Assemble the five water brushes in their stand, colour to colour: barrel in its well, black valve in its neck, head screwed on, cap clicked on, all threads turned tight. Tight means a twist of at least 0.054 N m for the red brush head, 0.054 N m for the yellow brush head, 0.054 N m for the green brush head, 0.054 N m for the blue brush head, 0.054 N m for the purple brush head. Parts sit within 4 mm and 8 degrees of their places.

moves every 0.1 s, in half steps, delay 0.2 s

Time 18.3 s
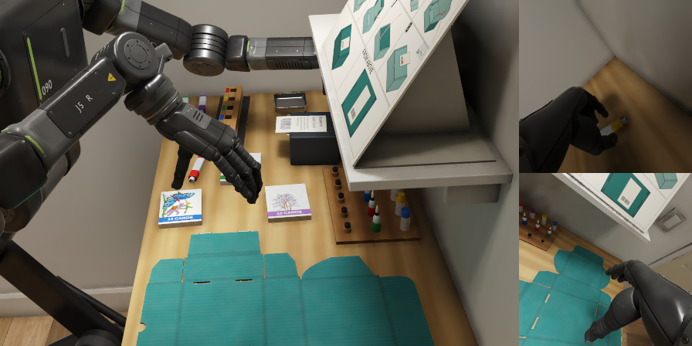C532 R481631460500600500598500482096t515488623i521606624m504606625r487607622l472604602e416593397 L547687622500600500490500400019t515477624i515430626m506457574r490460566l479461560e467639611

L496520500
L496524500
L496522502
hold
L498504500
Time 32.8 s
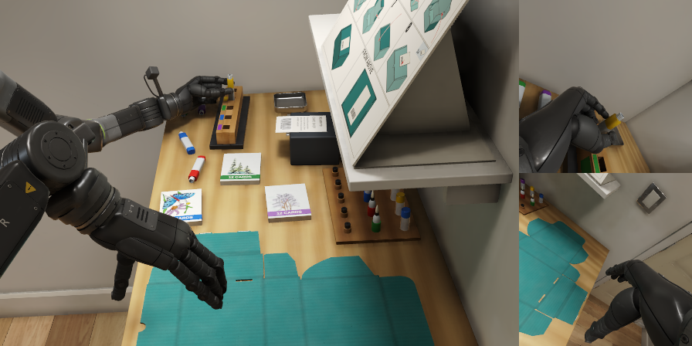C532 R470630405500600500600500503096t515488623i521606624m504606625r487607622l472604602e420593329 L474676640600503496495504400013t515473624i515432625m507457573r490460566l479461559e391658552

L485494505524514526500
L488494502525514527500
L491494503526512525500
L492492503526512525500
L492494503524514526500
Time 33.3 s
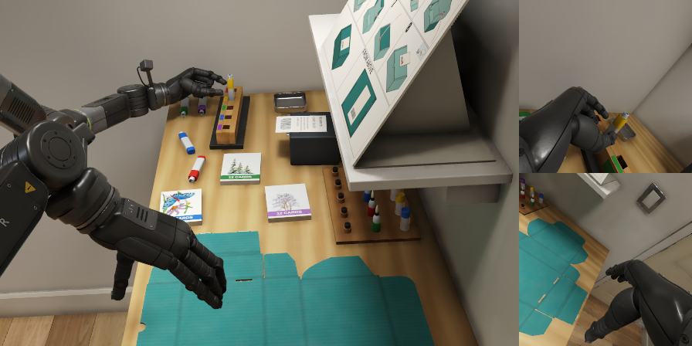C532 R470630405500600500600500503096t515488623i521606624m504606625r487607622l472604602e420593329 L470676641596524487482521404013t515473624i515432625m507457573r490460566l479461559e385656557

L494492502524514526500t500501500
L494494502526514525500
L496494501526514525500
L497492503526514527500
L494494502525512527500
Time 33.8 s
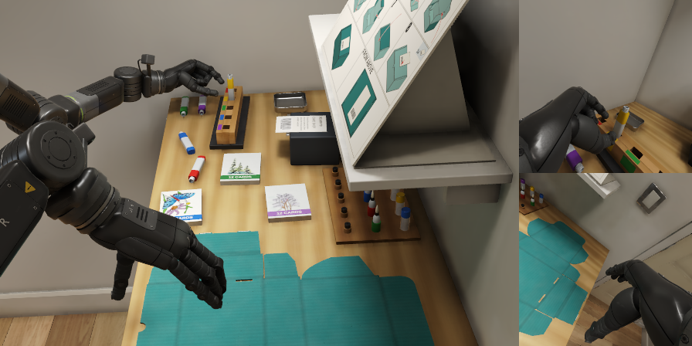C532 R470630405500600500600500503096t515488623i521606624m504606625r487607622l472604602e420593329 L468676642586548485465536414014t514474624i515432625m507457573r490460566l479461559e380652563

L494494502524512526500
L496494501524514526500e483476523
L496494501526514525500
L496494501526514525500i500499500
L496494501524514526500
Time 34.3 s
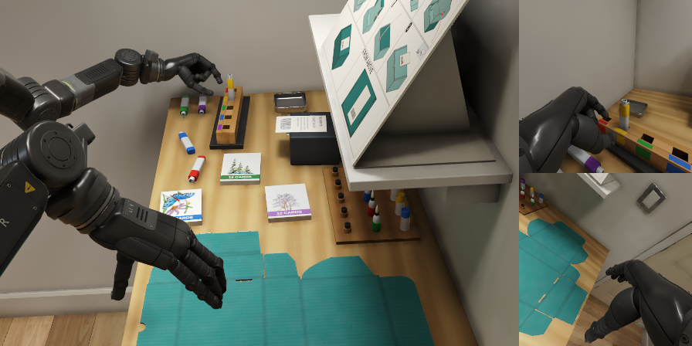C532 R470630405500600500600500503096t515488623i521606624m504606625r487607622l472604602e420593329 L466676644569572489443543430014t514474624i515432625m507457573r490460566l479461559e376646570

L496494501524514526500
L494496502524514526500
L494494502524514526500t501501500
L492496503524514526500
L491496503524516526500t500502500i500499500
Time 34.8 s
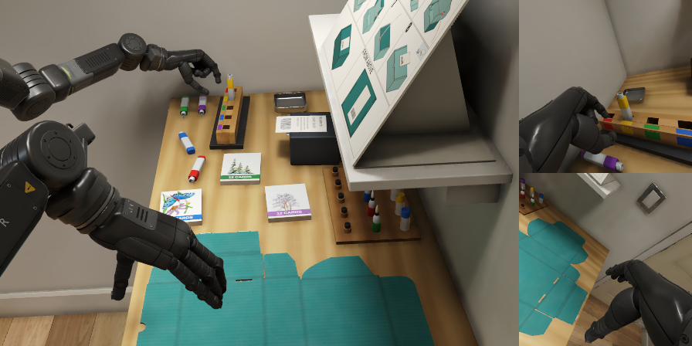C532 R470630405500600500600500503096t515488623i521606624m504606625r487607622l472604602e419593329 L464676645549587500426542448015t514474624i515431625m507457574r490460566l479461559e373640574

L487496507524514526500
L486498507524514526500i500499500
L489500506526514525500i500499500
L492500503525514523500
L496500501525514523500
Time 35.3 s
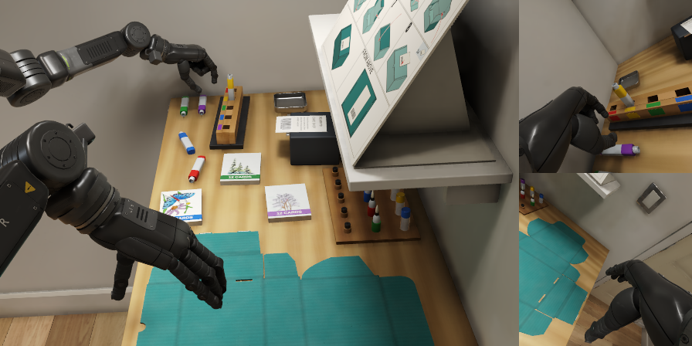C532 R470630405500600500600500503096t515488623i521606624m504606625r487607622l472604602e419593329 L460676647531594513413533465017t515476624i515431625m507457574r490460566l479461559e372635577

L497500499524514526500
L497500499524514526500
L497502499526516525500
L497506499525516523500
L497510499523514524500
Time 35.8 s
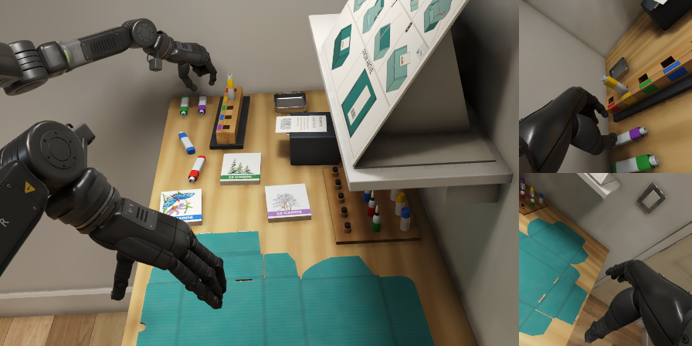C532 R470630405500600500600500503096t515488623i521606624m504606625r487607622l472604602e419593329 L458677649511594533403517485018t515476624i515430625m507457574r490460566l479461559e371630580

L497514499522512520500
L499516498519510517500
L499512498510506509500
hold
L499498498
